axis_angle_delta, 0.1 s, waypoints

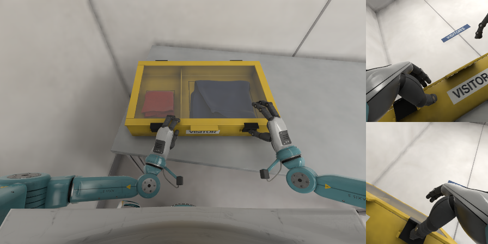R 430 -248 125, 78 34 -53, 56 0 83, 88, tips 15 -5 125, 21 99 125, 4 98 125. L 422 24 85, 79 -34 -51, -54 0 -84, 31, tips 15 -24 124, 21 -70 126, 4 -70 125. Base. Head 0 58. Camera 119 0 603, 53 0 -85, 0 -100 0

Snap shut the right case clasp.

right position: 0.5 0.0 0.0; rotation: -0.09 0.06 -0.99 0.5; gripper: 8.8; thumb: 0.0 0.0 -0.1; index: 0.0 0.0 0.0; middle: 0.0 0.0 0.0
left position: -0.1 0.1 -0.7; rotation: 0.04 1.00 0.02 1.7; gripper: 1.6; thumb: 0.0 0.0 0.0; index: 0.0 0.0 0.0; middle: 0.0 1.4 -0.5
base: 0.0 0.0 0.0
head: 0.3 0.0
